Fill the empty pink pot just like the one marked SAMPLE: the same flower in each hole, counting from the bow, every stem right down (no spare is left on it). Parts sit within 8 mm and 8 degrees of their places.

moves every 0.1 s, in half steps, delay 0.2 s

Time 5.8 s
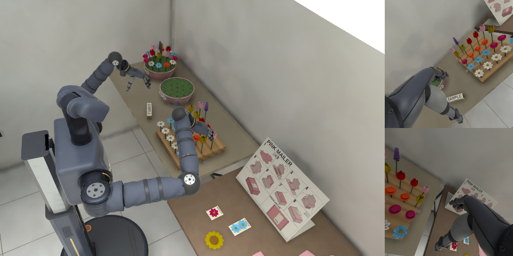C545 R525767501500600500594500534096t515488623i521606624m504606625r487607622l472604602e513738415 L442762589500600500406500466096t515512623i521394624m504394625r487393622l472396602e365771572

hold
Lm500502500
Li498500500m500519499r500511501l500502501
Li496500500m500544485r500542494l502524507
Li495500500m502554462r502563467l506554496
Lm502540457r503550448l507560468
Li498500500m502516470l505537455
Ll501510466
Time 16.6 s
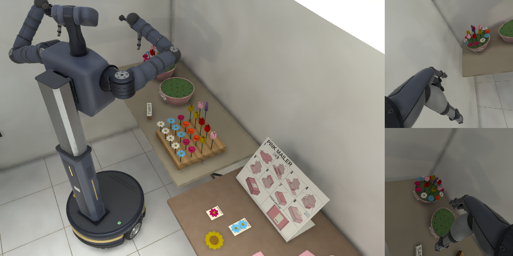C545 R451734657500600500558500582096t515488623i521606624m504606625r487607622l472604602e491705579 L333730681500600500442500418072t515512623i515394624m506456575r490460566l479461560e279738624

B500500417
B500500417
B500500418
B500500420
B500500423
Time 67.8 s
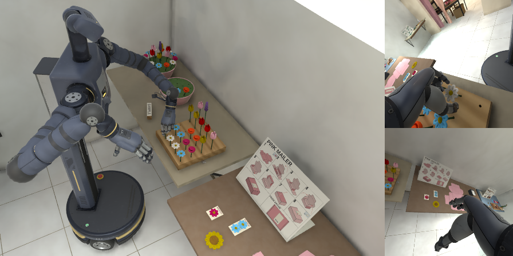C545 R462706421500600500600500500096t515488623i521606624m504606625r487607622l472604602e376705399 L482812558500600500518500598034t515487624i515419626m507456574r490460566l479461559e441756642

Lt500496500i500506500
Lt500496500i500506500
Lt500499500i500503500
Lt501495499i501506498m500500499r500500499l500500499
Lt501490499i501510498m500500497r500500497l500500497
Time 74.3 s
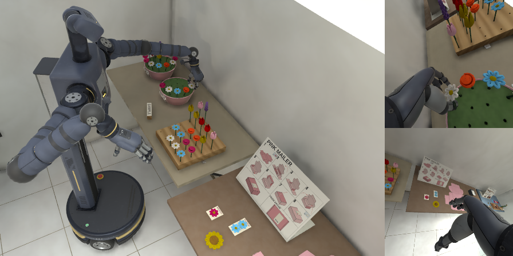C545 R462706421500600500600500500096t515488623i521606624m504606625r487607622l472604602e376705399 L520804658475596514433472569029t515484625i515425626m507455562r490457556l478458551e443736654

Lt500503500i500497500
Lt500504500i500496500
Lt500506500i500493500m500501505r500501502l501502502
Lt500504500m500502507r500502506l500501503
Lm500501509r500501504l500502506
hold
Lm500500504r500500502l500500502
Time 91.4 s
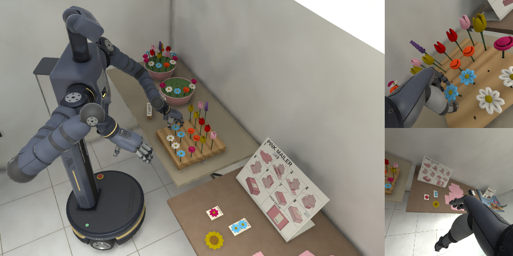C545 R462706421500600500600500500096t515488623i521606624m504606625r487607622l472604602e376705399 L496812566500600500406500466030t515485625i515425626m506457574r490460566l479461560e439766632

Lt500499500i500503500
Lt500495499i500507499m500500499r500500499l500499499
Lt501490499i501512498m500500497r500500497l501500497
L500498500t501489498i502513497l501500497
L500482500t501488498i502514497m500500497r500500497l501500497
L500464500m500500497r500500497l501500497
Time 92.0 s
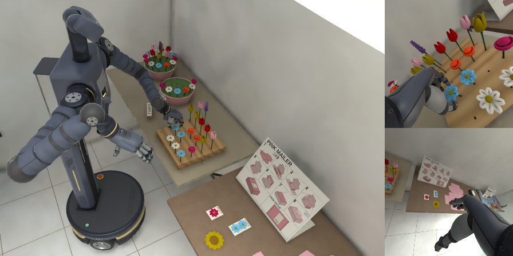C545 R462706421500600500600500500096t515488623i521606624m504606625r487607622l472604602e376705399 L497812566500600500406500466027t515483624i515427626m507457572r490460563l479461557e439766632

L500452500m500500497r500500497
L499448503m500500497r500500497l500500498e517484504
L503444514501498502500e518478512
L510440531m500500497r500499497l500499498e512474521
L516440554500496504500e504466537
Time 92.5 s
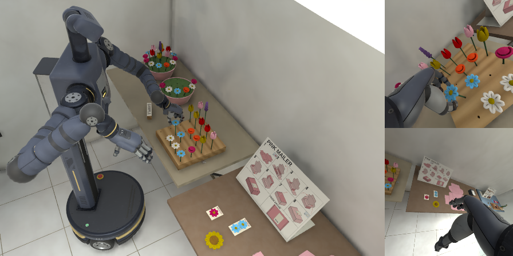C545 R462706420500600500600500500096t515488623i521606624m504606625r487607622l472604602e376705399 L497799567500600500406500466026t515483624i516427625m507457567r491460559l479461554e442762633

L522440573498494505500m500500497l500499498e496460551
L524446585496492506500e487456556
L524452591497492508500t501487498m500499498r499499499l500499499
L528456594498492507500
L528460594498492505500
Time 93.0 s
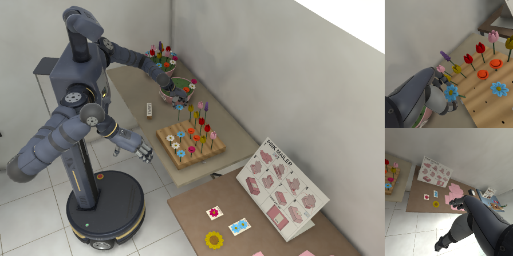C545 R462706421500600500600500500096t515488623i521606624m504606625r487607622l472604602e376704400 L502784587495600498408495460027t515483624i516427625m507456563r490459557l479459552e440751646

L527464597498492505500m500499500r500498499l500499499
L527468599498492507500
L527472599498492505500
L527474599500492504500
L525476600500492504500e481460529
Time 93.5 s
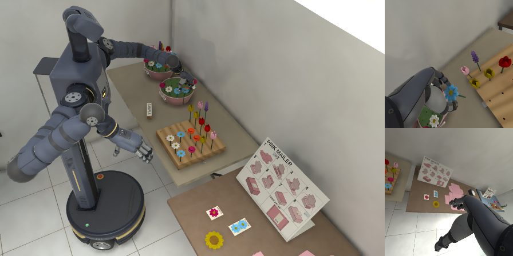C545 R462706421500600500600500500096t515488623i521606624m504606625r487607622l472604602e376705399 L510774614490599495412488454027t515483624i516427625m507455563r490457556l478458550e433740658

L526476601498492505500
L526480601498492505500
L526484601498492505500
L526488601498492507500
L527488603500492504500
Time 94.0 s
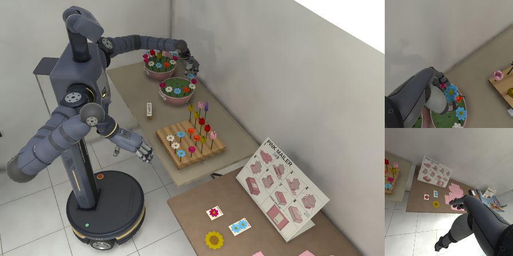C545 R462706421500600500600500500096t515488623i521606624m504606625r487607622l472604602e376705399 L517768643485598491417482447027t515483624i516427625m507455563r490457556l478458550e430732664

L524494602500492504500
L522500603498492505500
L522510603498492505500
L520520602500492504500
L514538593500492506500
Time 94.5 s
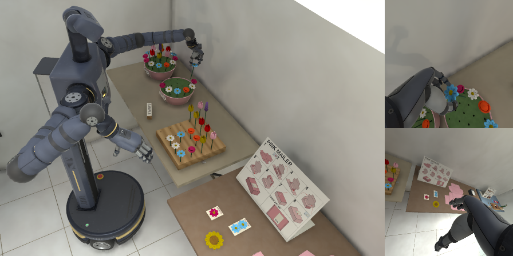C545 R462706421500600500600500500096t515488623i521606624m504606625r487607622l472604602e376705399 L523767672480597487422476442027t515483624i516427625m507455563r490457556l478458550e434729662

L509554578500492506500
L500566549
L491570521502498499500
L488560502
L490540495
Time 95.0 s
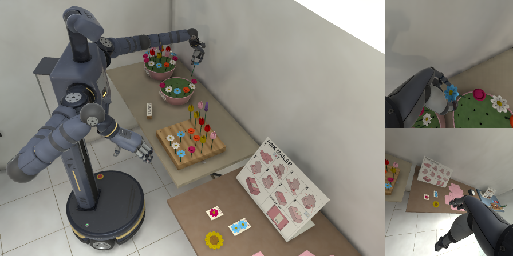C545 R462706421500600500600500500096t515488623i521606624m504606625r487607622l472604602e376705399 L524782689476596485426472438027t515483624i516427625m507455563r490457556l478458550e440732658

L494520496
hold
hold
hold
hold
hold
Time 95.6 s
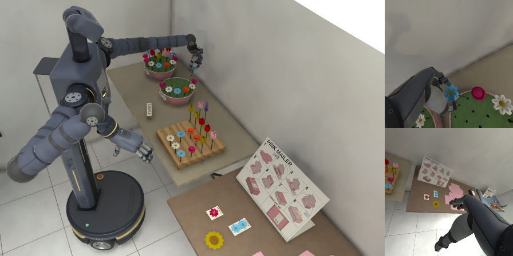C545 R462706421500600500600500500096t515488623i521606624m504606625r487607622l472604602e376705399 L522788688477596485426473438027t515483624i516427625m507455563r490457556l478458550e438734658

hold
L499512498
L497522497
L496522495
L497516497
L497512499
L497510499
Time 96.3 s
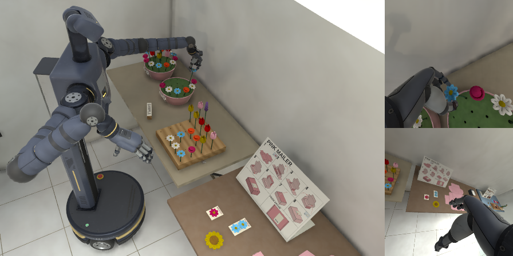C545 R462706421500600500600500500096t515488623i521606624m504606625r487607622l472604602e376705399 L522792688477596486426473438027t515483624i516427625m507455563r490457556l478458550e437736658

L497512497
L495514498
L493520498e497502503
L492526497e495502504
L492530495
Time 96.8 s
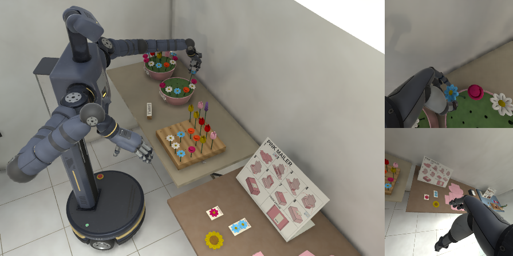C545 R462706421500600500600500500096t515488623i521606624m504606625r487607622l472604602e376705399 L521796687477596485426473438027t515483624i516427625m507455563r490457556l478458550e436737658

L492528495498500501500
L494522496
L497518497
L497510499
hold
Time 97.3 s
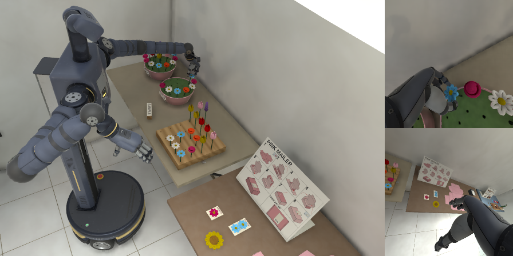C545 R462706421500600500600500500096t515488623i521606624m504606625r487607622l472604602e376705399 L519803686476596485427472438027t515483624i516427625m507455563r490457556l478458550e435739658

hold
Lt501491499i501509499
Lt500497500i500503500
Lt500501500i500499500
Lt500502500i500498500
Lt500503500i500497500
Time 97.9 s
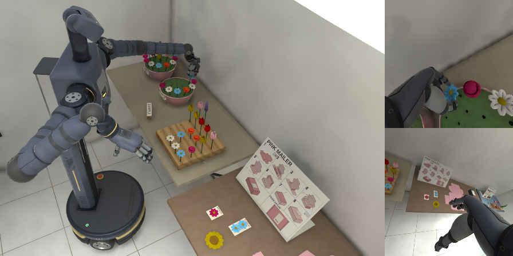C545 R462706421500600500600500500096t515488623i521606624m504606625r487607622l472604602e376705399 L519804686476596485427472438030t515485624i515425626m507455563r490457556l478458550e435739658

Lt500504500i500496500
Lt500507500i500491500m500501505r500502504l500502504
Lm500501506l500501503
Lt500503500m500500506r500502507l501502505
Lm500500506r500500504
Lm500501505r500500504l500500502
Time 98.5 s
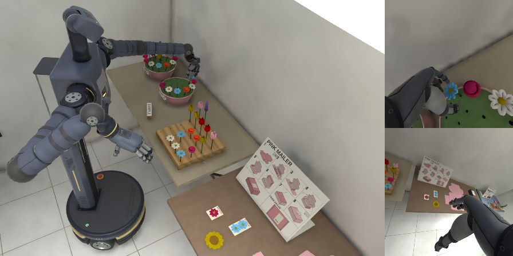C545 R462706421500600500600500500096t515488623i521606624m504606625r487607622l472604602e376705399 L519804686476596485427472438041t515492624i515415626m507456569r490459560l478460554e435739658

L500498500l500500502
L503494501r500500502
L505480502m500500501r500500502l500500502
L506468500l500500502
L504454483r500501501
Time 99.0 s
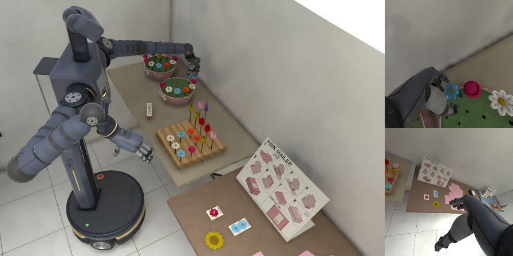C545 R462706421500600500600500500096t515488623i521606624m504606625r487607622l472604602e376705399 L519802686476596485427472438041t515492624i515415626m507457574r490459565l478460558e435738658

L502444461502504499500
L493450432501510497500
L485462411500512496500
L480474403500514496500
L478480399500514494500
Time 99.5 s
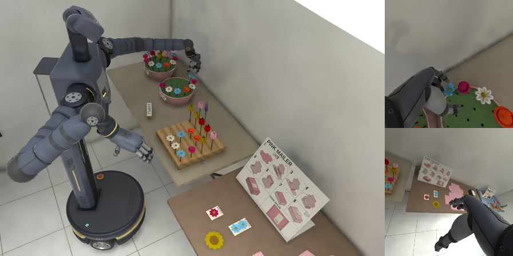C545 R462706421500600500600500500096t515488623i521606624m504606625r487607622l472604602e376705399 L519789672478597488422475442041t515492624i515415626m507457574r490460566l478460559e429736662

L479486396500514494500
L478488397500514496500e488496507
L478492397499516496500
L478494397500516496500
L478498397500514496500
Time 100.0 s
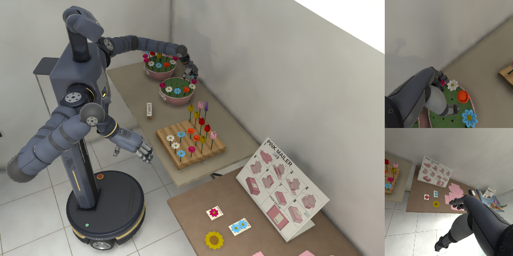C545 R462706421500600500600500500096t515488623i521606624m504606625r487607622l472604602e376705399 L513785644482598492414480454041t515492624i515415626m507457574r490460566l478460559e424735665

L476498398500514494500
L476500398500514494500
L476502398500514496500
L476504398500516496500
L476504398500516496500
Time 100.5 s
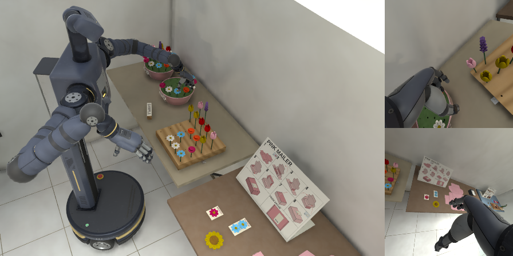C545 R462706421500600500600500500096t515488623i521606624m504606625r487607622l472604602e376705399 L506785615487599495407486466041t515492624i515415626m507457574r490460566l478460559e427742661

L476506398500514496500
L476508398500514494500
L474510399500514496500e534534455
L475512400500514496500e534532450
L476514400502516493500
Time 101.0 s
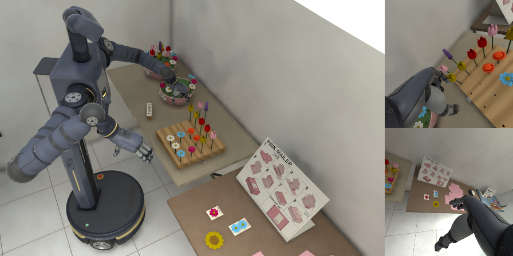C545 R462706421500600500600500500096t515488623i521606624m504606625r487607622l472604602e376705399 L500787587491600497403491479041t515492624i515415626m507457574r490460566l478460559e436752650

L476518400502516493500
L475522400500514496500
L475526402500514496500
L475534407500514494500e519528437
L477542412500514494500
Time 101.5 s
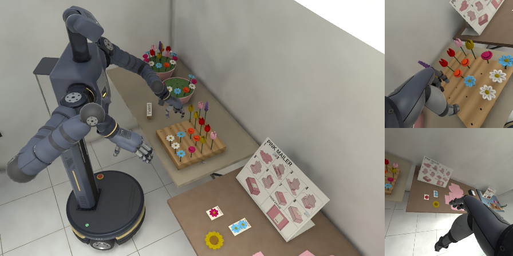C545 R462706421500600500600500500096t515488623i521606624m504606625r487607622l472604602e376705399 L494792559497600499400497493041t515492624i515415626m507457574r490460566l478460559e443763632

L484552436
L489558461500504500500
L494550483500502500500
L499538496
L500520500
